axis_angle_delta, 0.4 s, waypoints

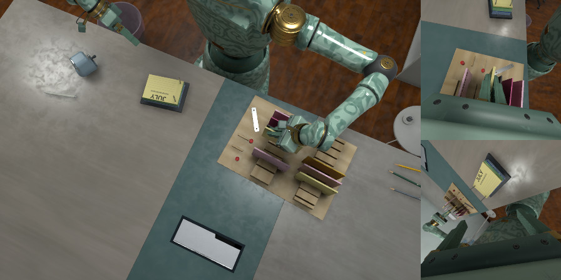R 415 -189 986, -12 62 -77, -28 -77 -57, 110. L 393 388 903, 7 -60 -79, -99 -11 0, 4. Base. Camera 765 429 1991, -20 -17 -96, -59 81 -2

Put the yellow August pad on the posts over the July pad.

right position: 0.0 0.0 0.0
left position: 1.2 -5.5 6.3; rotation: -0.33 0.94 0.06 10.6; gripper: 0.0
base: 0.0 0.0 0.0
